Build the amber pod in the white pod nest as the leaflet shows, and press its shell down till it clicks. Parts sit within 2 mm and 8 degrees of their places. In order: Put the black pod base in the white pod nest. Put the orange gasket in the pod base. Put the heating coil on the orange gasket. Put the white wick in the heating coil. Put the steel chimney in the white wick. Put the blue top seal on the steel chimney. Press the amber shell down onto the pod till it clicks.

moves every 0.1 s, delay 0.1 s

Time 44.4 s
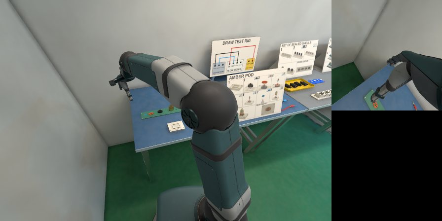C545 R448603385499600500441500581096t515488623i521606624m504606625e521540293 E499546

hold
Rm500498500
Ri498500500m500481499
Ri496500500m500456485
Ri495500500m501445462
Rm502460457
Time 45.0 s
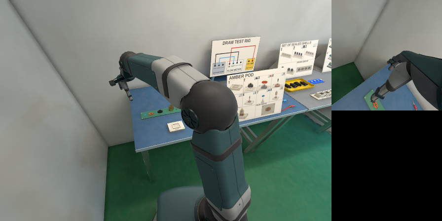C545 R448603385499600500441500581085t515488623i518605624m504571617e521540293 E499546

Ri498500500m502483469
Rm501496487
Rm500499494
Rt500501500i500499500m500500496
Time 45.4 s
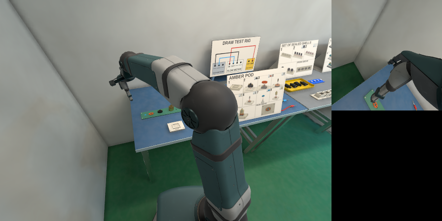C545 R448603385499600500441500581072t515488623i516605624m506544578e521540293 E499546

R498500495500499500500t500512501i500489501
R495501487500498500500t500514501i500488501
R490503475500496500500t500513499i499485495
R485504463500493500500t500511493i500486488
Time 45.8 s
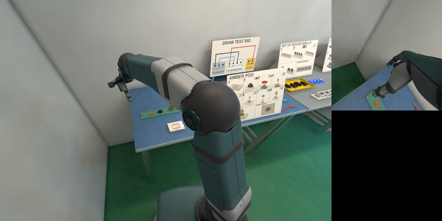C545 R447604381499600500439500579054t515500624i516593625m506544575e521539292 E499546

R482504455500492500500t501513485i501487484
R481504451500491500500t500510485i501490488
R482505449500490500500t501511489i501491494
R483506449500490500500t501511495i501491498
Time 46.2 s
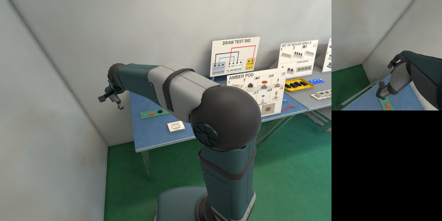C545 R439606361499600500429499571030t516515610i516576608m506544575e524536283 E499546

R484506448499490500500t501509498i501495500
R484506447499490500500t501509499i501495500
R485506446499490500500t500502500i500499500
R487506446499490500500t500499499i501495498m500500498
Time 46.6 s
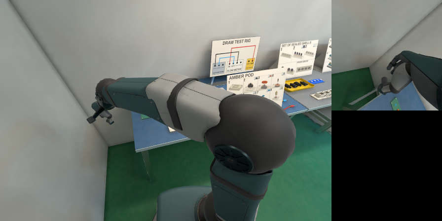C545 R433609339500600500419499559014t517527606i518568608m506544575e527533275 E499546

R489506446499489500500t500499500i500497500m500500499
R489507445500489500500t500502500
R490507444499489500500t500502500m500500501
R491507444499488500500t500507497i501492497m500500499
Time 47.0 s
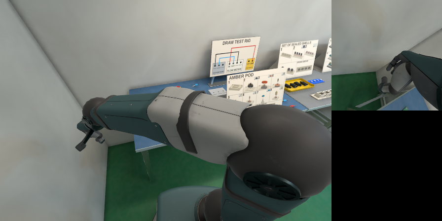C545 R429612316500600500411499545012t517527606i518565608m506544574e531532269 E499546

R492507445500488500500t500501500i500499500m500500501
R493507444499488500500i500502501
R494507444499488500500t500498502m500500501
R495507443499488500500
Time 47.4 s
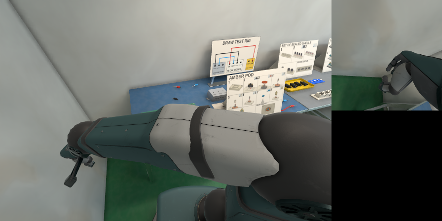C545 R427615294500600500404500528010t517529606i518564608m506544574e535531265 E499546

R496507445499488500500
R497506448499488500500
R498506455499490500500
R499505463499492500500
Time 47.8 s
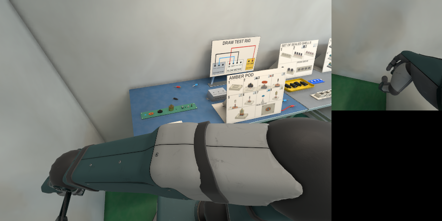C545 R426618272500600500401500511011t517529607i518565608m506544574e536531263 E499546

R499503471499494500500
R499502480500496500500
R500501488500497500500
hold
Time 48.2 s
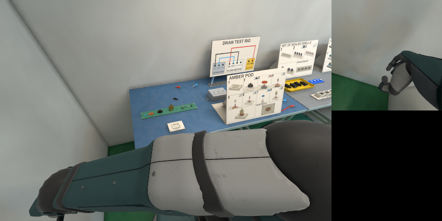C545 R426619262500600500400500503011t517529607i518565608m506544574e535531262 E499546

hold
hold
hold
B500500498
B500500491
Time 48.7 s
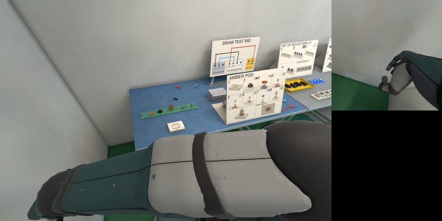C545 R426619261500600500400500502011t517529607i518565608m506544574e535531262 E499546

B500500482
B500500474
R500500501 B500500466
B500500458
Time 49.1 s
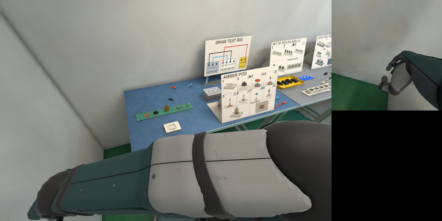C545 R426619261500600500400500502011t517529607i518565608m506544574e535531262 E499546

B500500450
B500500444
B500500438
R500500501500501500500 B500500433
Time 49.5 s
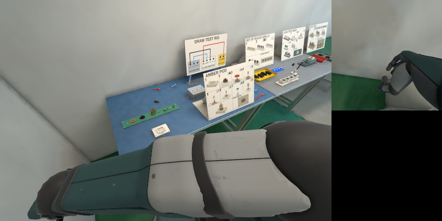C545 R426619261500600500400500502011t517529607i518565608m506544574e535531262 E499546

B500500428
B500500425
R501500500500500500500 B500500422
B500500419
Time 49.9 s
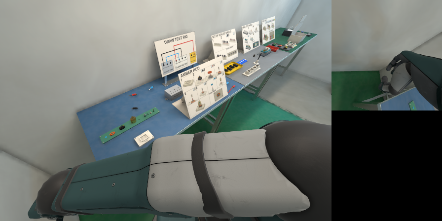C545 R426619261500600500400500503011t517529607i518565608m506544574e535531262 E499546

B500500419
B500500419
B500500420
B500500421
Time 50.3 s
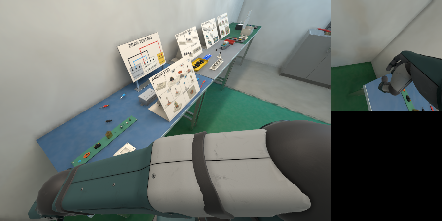C545 R426619261500600500400500503011t517529607i518565608m506544574e535531262 E499546

B500500424
B500500428
B500500432
B500500438
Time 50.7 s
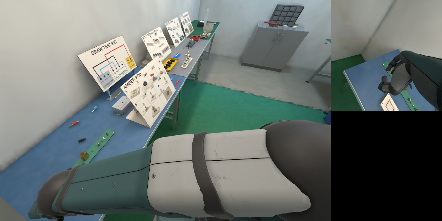C545 R426619261500600500400500503011t517529607i518565608m506544574e535531262 E499546

B500500444
R500499500 B500500450
B500500458
R500500500 B500500466
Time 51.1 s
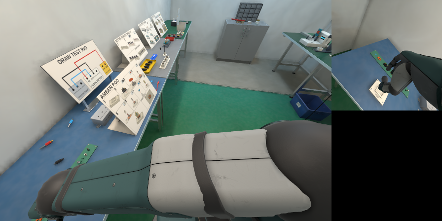C545 R426619261500600500400500503011t517529607i518565608m506544574e535531262 E499546

B500500473
R500500499 B500500481
B500500491
hold
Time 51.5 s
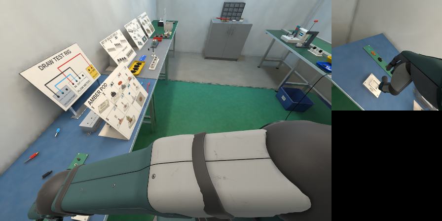C545 R426619261500600500400500503011t517529607i518565608m506544574e535531262 E499546

hold
B500500500 E502500
E516503
E542509
E575517
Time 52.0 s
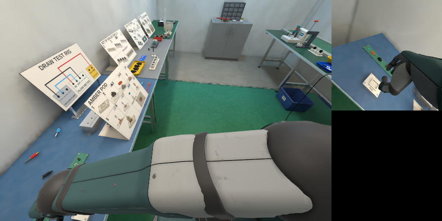C545 R426619262500600500400500504011t517529607i518565608m506544574e536531262 E500546

E606524
E629529
E642531
E642531
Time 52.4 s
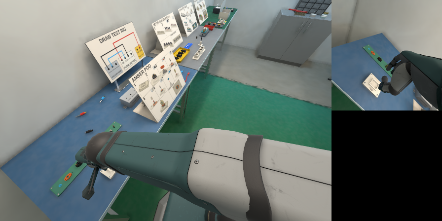C552 R449617295500600500413500550011t517529607i518565608m506544574e546529244 E527552

E629529
E606524
E573516
hold
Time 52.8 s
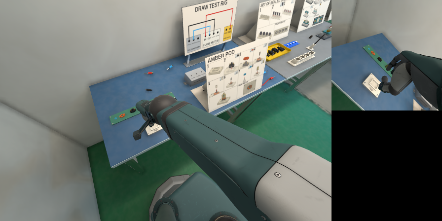C558 R486615315500600500448500585011t517529607i518565608m506544574e546527223 E556559

hold
hold
hold
hold
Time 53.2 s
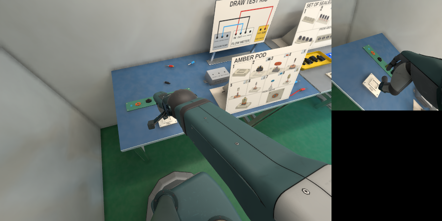C560 R497615317500600500460500592011t517529607i518565608m506544574e544526218 E564560

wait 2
R496504506
R492510514501500501500
R487517525502500501500
R484522532502500501500
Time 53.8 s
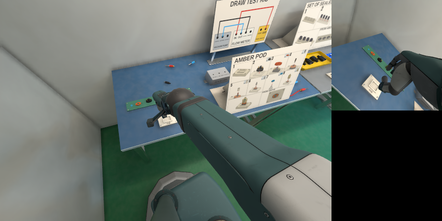C560 R495618321499600501460499592011t517529607i518565608m506544574e541528225 E564560

R481525536502500501500
R480526538502500501500
R480526538502500501500
R480525537502500501500
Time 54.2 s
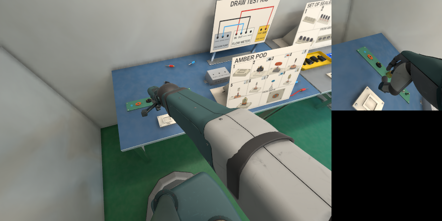C560 R486629337498600502460497592011t517529607i518565608m506544574e533534243 E564560

R482522533503500502500
R485519527
R488517522502500501500
R490516518502500501500
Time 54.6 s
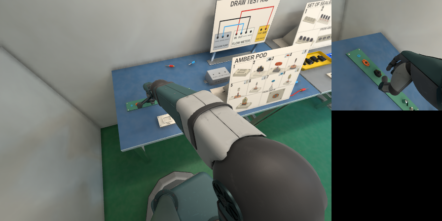C560 R479638351497600504460495592011t517529607i518565608m506544574e527543256 E564560

R493513512502500501500
R497509506
R499506502
R500504501
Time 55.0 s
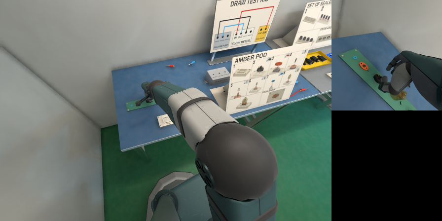C560 R476643355496600506460493591011t517529607i518565608m506544574e525546260 E564560

R500502500
hold
hold
hold
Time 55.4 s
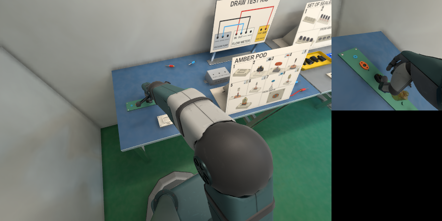C560 R476644356496600506460492591011t517529607i518565608m506544574e525546260 E564560

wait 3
R500508500
R501515500
R501516500
R500512500
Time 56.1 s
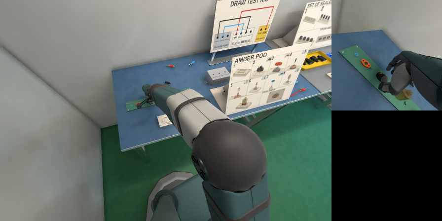C560 R477648356496600506460493591011t517529607i518565608m506544574e524548261 E564560

R500506500
hold
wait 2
Rt500505500i500495500
hold
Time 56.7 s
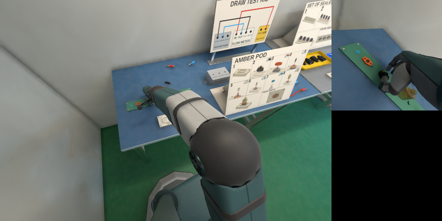C560 R477651356496600506460492591011t517529607i518565608m506544574e524549263 E564560

Ri500495500
Ri501495500
Rt501501500i501495500
Rt501498500i501495500
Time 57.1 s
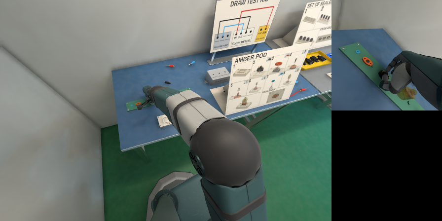C560 R477651356496600506460492591003t517534607i518559608m506543574e524549262 E564560

Rt500497500i500495500
Rt500500499i500499499
Rt500504498i500499498m500500497
hold
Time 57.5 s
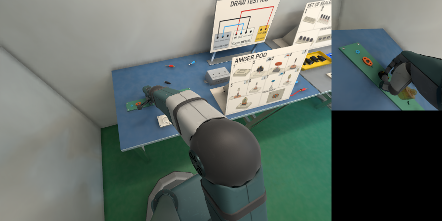C560 R477651356496600506460492591002t518532607i519555608m506543574e524549262 E564560

Rt500504499i500498499m500500497
Rm500500497
Rm500500497
Ri500497499m500500497
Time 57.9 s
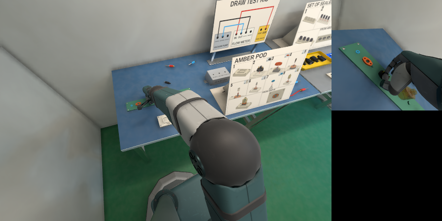C560 R477651356496600506460492591000t518534606i519555608m506544571e524549262 E564560

Rm500500497
R500497499
R500492499
R504488495
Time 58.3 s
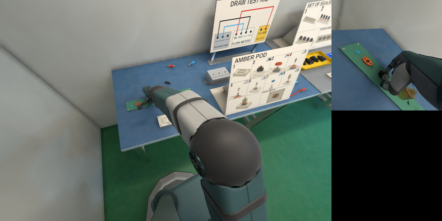C560 R477650356496600506460492591000t518534606i519555608m506544567e524549262 E564560

R510487489501501500500
R514490484
R516493481
R519496478500501499500
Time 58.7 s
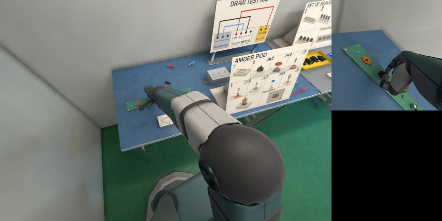C560 R480646351495600507461491592000t518534606i519555608m506544567e527544257 E564560

R523497473500501499500
R526497471501501499500
R527498469501502499500
R525498471
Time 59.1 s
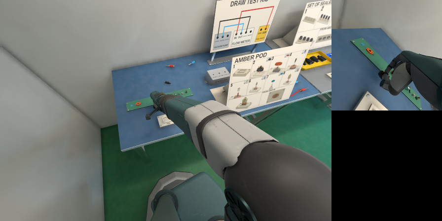C560 R490644340496600509462491592000t518534606i519555608m506544567e532537249 E564560

R521498477500501499500
R517499481500501499500
R515501484
R512503487500501499500
